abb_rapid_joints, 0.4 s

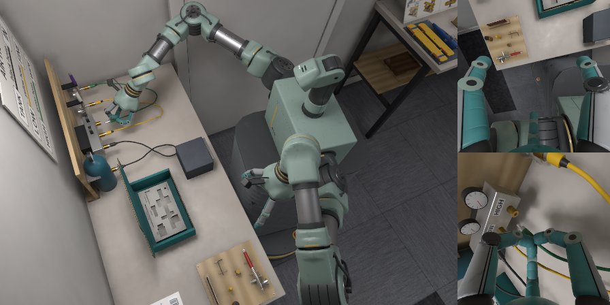R joints 107 51 -118 96 -119 53 29, 647 -296 82, 58 12 -81, -79 -16 -59, 1, tips 0 -8 129, 9 2 134, -9 2 134. L joints 131 51 -65 132 -95 141 -23, 247 227 332, 17 1 -99, 44 -90 7, 142, tips 0 82 147, 71 -41 147, -71 -41 147. Torso joints 237. Base. Camera 474 484 1166, -17 -44 -88, -96 26 6
T_ROB_R: MoveAbsJ [107.2,50.6,-117.6,96.2,-118.9,52.6,28.9], vmax, fine, tool0;
T_ROB_R: g_MoveTo 1.2;
T_ROB_R: Set_thumb [0.0,-7.9,129.3];
T_ROB_R: Set_index [8.5,2.3,133.5];
T_ROB_R: Set_middle [-9.0,1.7,133.6];
T_ROB_L: MoveAbsJ [130.6,50.7,-64.6,131.8,-94.5,140.9,-23.4], vmax, fine, tool0;
T_ROB_L: g_MoveTo 142.1;
T_ROB_L: Set_thumb [0.0,82.0,146.6];
T_ROB_L: Set_index [71.1,-41.0,146.5];
T_ROB_L: Set_middle [-71.1,-41.0,146.5];
Set_torso [236.8];
Set_base [0.0,0.0,0.0];

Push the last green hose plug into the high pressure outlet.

T_ROB_R: MoveAbsJ [106.0,50.4,-117.2,93.6,-117.7,51.1,27.0], vmax, fine, tool0;
T_ROB_R: g_MoveTo 0.0;
T_ROB_R: Set_thumb [0.0,-2.2,126.0];
T_ROB_R: Set_index [-8.2,-4.7,120.0];
T_ROB_R: Set_middle [8.0,-5.3,119.5];
Set_base [0.1,0.0,0.0];
